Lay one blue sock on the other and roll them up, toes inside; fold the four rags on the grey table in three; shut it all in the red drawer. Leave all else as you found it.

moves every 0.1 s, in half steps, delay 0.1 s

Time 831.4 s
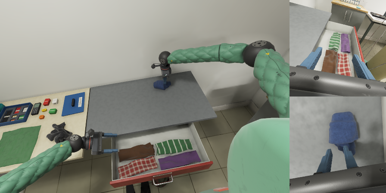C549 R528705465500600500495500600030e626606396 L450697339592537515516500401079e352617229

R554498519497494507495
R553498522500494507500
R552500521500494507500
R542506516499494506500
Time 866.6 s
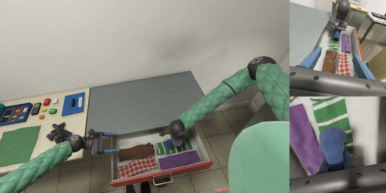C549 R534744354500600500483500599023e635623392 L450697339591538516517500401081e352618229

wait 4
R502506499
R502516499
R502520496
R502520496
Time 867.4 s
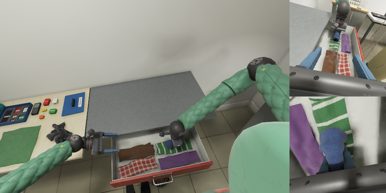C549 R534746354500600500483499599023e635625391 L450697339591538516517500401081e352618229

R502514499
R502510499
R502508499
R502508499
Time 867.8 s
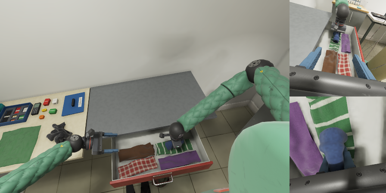C549 R534750354500600500483499599023e634628391 L450697339591538516517500401081e352618229

hold
hold
hold
R502498499499500498490
R502498499499500498507
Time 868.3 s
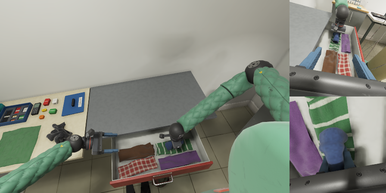C549 R534751354500600501483499599023e634628391 L450697339591538516517500401081e352618229

hold
R501498497500500500525
Re491496504
R502496499498498501511
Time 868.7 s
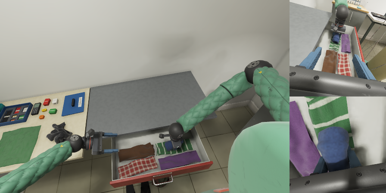C549 R534751354501600500484500599045e633628391 L450697339591538516517500401081e352618229

hold
R502496499500500500512
hold
R502494499500500500512
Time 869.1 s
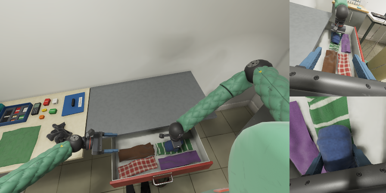C549 R534751354501600499483501599068e633627391 L450697339591538516517500401081e352618229

hold
R502496499501500502510
R502496499
R502494499500500500510
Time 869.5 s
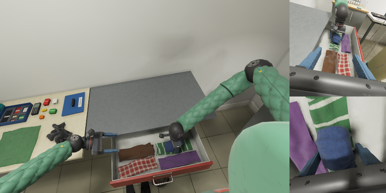C549 R534750354500600499483501599090e633627391 L450697339591538516517500401081e352618229

R502494499
R502494499500500500510
R502494499
R502492499
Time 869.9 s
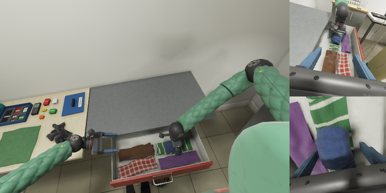C549 R534749354500600499483501599110e633627391 L450697339591538516517500401081e352618229

R502482499
R502472499
R502468499
R503468498
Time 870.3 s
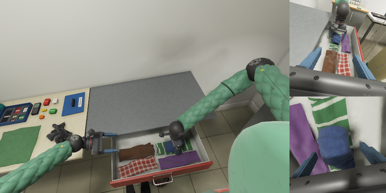C549 R534746354500600499483501599110e634625391 L450697339591538516517500401081e352618229

R502470499e501480504
R500468500e496478505
R502468499e498480504
R503468498e501484502
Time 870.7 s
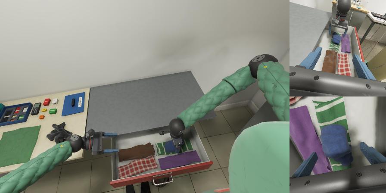C549 R533739354500600499483501599110e635620392 L450697339591538516517500401081e352618229

R502468499e499482503
R502470499
R502470499
R502470499
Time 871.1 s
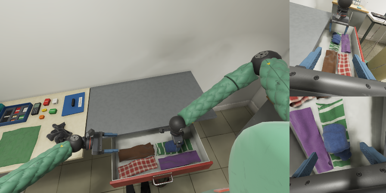C549 R534733354500600499483501599110e636616392 L450697339591538516517500401081e352618229

R502480499
hold
hold
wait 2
R496486479503500501490
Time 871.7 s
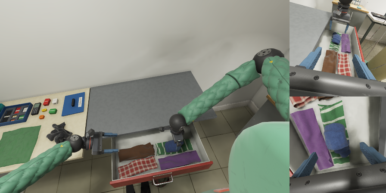C549 R534729354500600499483501599110e637614392 L450697339591538516517500401081e352618229

R489474459506502501480
R488468453508502502500
R487468451508500502476e465498509
R488470453506500501500e460498508
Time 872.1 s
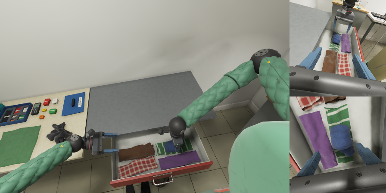C549 R531725347500600503484497599090e634615393 L450697339591538516517500401081e352618229

R486474454506500501490e458506506
R481484446508500502500e447520507
R475492437511500502490e431528508
R473498434511500502500e421536504
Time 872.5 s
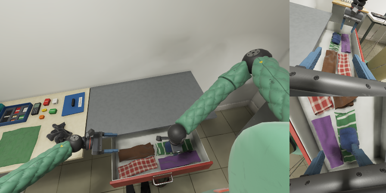C549 R527720336499600509484491598070e625616395 L450697339591538516517500401081e352618229

R473498434511500502490e417536502
R473498434511500502500
R473498434511500502490
R474498433511500502500
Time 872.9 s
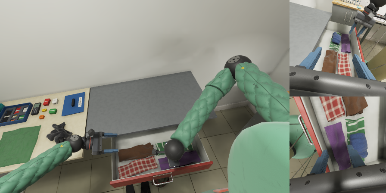C549 R521720322497598517484483597050e607624395 L450697339591538516517500401081e352618229

R476500435511500502495
R481508446510500501500
R487514458508500502496
R490518463508500502500e448528487
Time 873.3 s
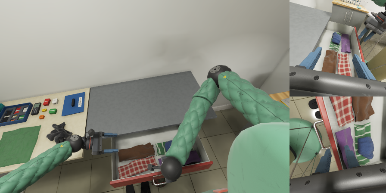C549 R515721308496597525485475596035e588635392 L450697339591538516517500401081e352618229

R493520461508500502495
R491518461508500502500
R490518463506500501500
R494524477506500501500
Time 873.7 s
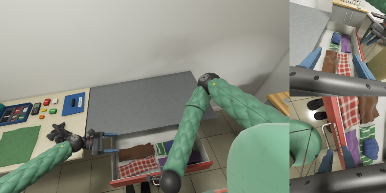C549 R513725300495595531485469594026e576642388 L450697339591538516517500401081e352618229

R501532490
R504534495
R505534497503498501500
R502534496
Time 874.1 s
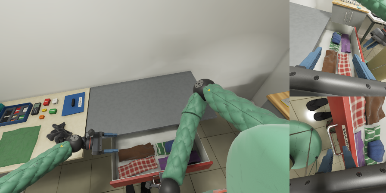C549 R512732297495594533485466593026e573648385 L450697339591538516517500401081e352618229

R501532494501500502500
R501532494503500501500
R502530496503500501500e493512493
R502518496e495504496
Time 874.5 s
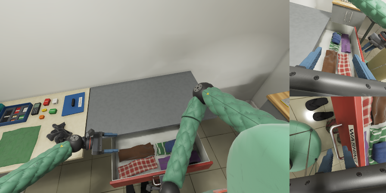C549 R512740296494593535485464592026e572653383 L450697339591538516517500401081e352618229

R502504499
hold
hold
R501506502
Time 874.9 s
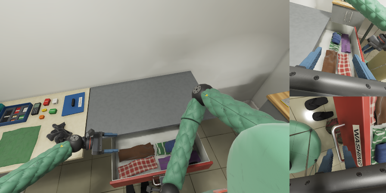C549 R512742296494593536485464592026e571654382 L450697339591538516517500401081e352618229

R501516504503500501500
R502520506
R500520507
R500516507501500502500
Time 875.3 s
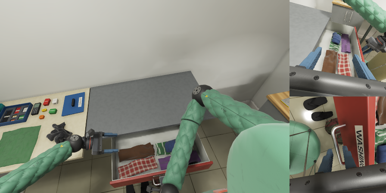C549 R512746297494593537485463592026e571655381 L450697339591538516517500401081e352618229

R501512504
R502510503
R502510503
hold
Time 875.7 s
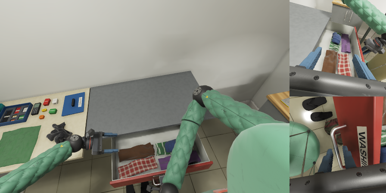C549 R512749299494593537485462591026e572656381 L450697339591538516517500401081e352618229

hold
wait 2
R502498499500500500494
hold
hold
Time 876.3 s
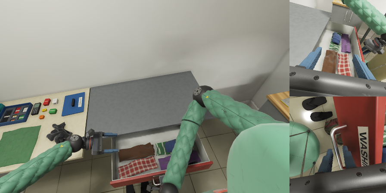C549 R512750299494593537485463592020e573656381 L450697339591538516517500401081e352618229

R502498499500500500494
hold
R502498499500500500495
hold
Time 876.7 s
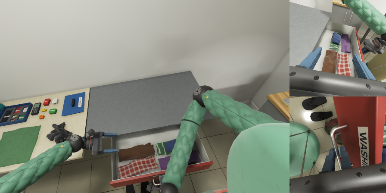C549 R512750299494593537485463592010e573656381 L450697339591538516517500401081e352618229

R502498499500500500497
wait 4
R499498503501502502500
R500498507
R499498513504502502500
R498498518
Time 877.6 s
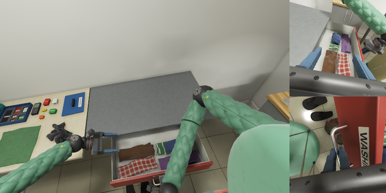C549 R512750299494593537484463592010e572656381 L450697339591538516517500401081e352618229

R496498527504502502500
R496498534507504503500
R494496538
R494496542508502502500e501476512
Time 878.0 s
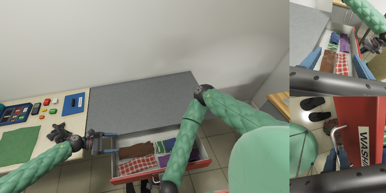C549 R511750302493592538485461591010e574655382 L450697339591538516517500401081e352618229

R493496548511502502500e499474513
R493496550511504502500e503476512
R493496555511504502500
R493496558512502504500
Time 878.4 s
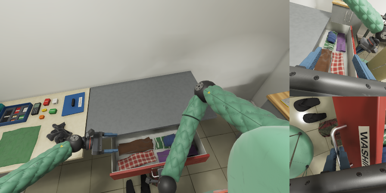C549 R510750310493590542485457589010e574650384 L450697339591538516517500401081e352618229

R493496558512502504500
R492496556511504502500
R493496558511504502500
R493496558511504502500
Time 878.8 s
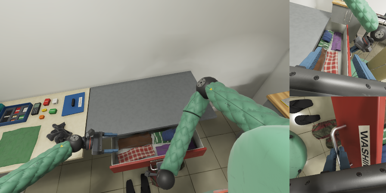C549 R508750320491588547485452587010e576646387 L450697339591538516517500401081e352618229

R493496558513504501500e498476508
R493496558513504501500
R493496558512502504500
R493496558512502504500
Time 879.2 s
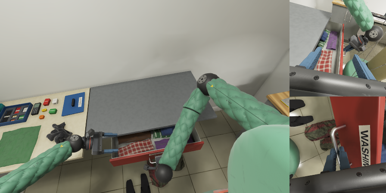C549 R506750330491585552486447584010e577642388 L450697339591538516517500401081e352618229

R492496560511504502500
R492496560511504502500
R493494558511504502500e499480506
R493494558511504502500
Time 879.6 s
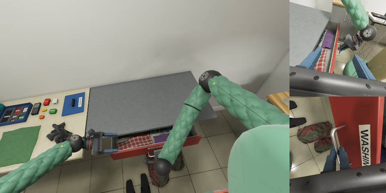C549 R505750340490582557486442580010e579638390 L450697339591538516517500401081e352618229

R494494557512504504500
R493494555512502504500
R495494554511504502500
R494494552511504502500
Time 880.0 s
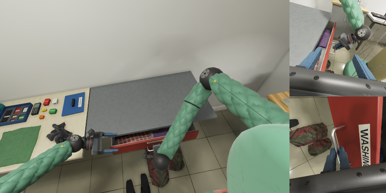C549 R503750350489578561487438577010e580635391 L450697339591538516517500401081e352618229

R495494547511504502500
R496494544e495486503
R497494538e497488502
R497494536506502501500
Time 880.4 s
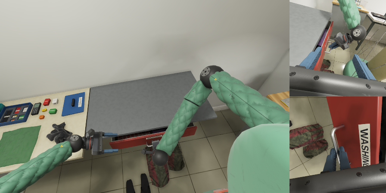C549 R502750357489576564488435575010e580632392 L450697339591538516517500401081e352618229

R498494533
R498494533
R497494528
R499494524
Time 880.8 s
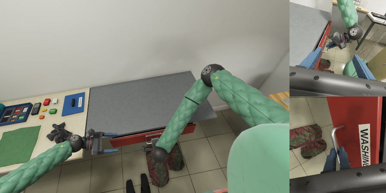C549 R501750362489576565487434574010e581631392 L450697339591538516517500401081e352618229

R500494522
R501494519
hold
hold
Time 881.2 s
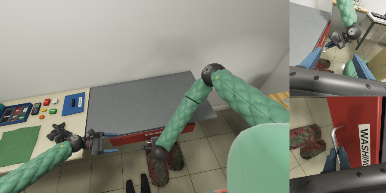C549 R501750363489575565487434574010e581630393 L450697339591538516517500401081e352618229

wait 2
R501494516
R499494517
R501494519
R501494519
R501494519
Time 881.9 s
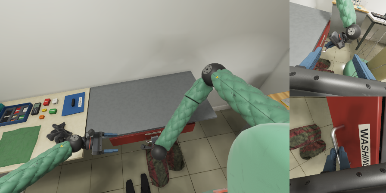C549 R501750364489575565487434574010e582630393 L450697339591538516517500401081e352618229

R501494519
R501494519
R501494519
R501494519
